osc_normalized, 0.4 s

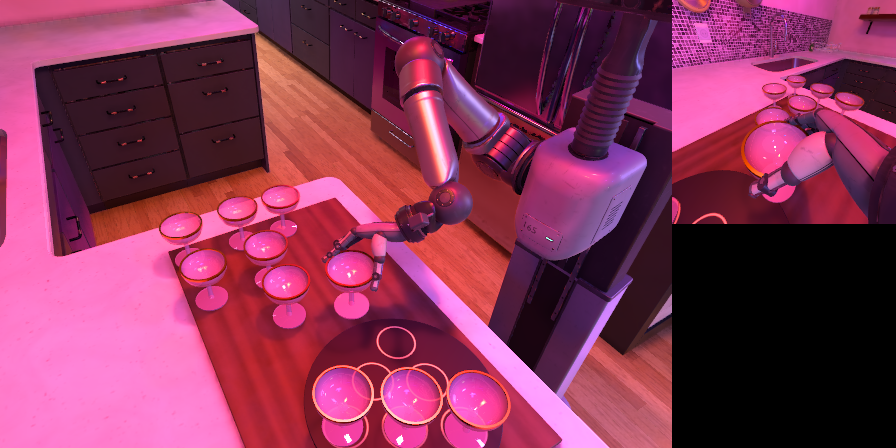R 519 -115 1069, 69 16 -71, 23 -97 0, 81, tips 12 -10 103, 19 91 104, 3 81 106, -10 80 102. Base. Camera 869 309 1623, -47 -62 -63, -80 60 0

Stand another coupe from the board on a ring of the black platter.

[0.122, 0.409, -0.040, -0.003, 0.004, 0.367, -0.71, 0.000, 0.000, 0.000, 0.000, -0.008, 0.002, 0.000, 0.000, 0.000, 0.000, 0.000, 0.000, 0.000, 0.000, 0.000]
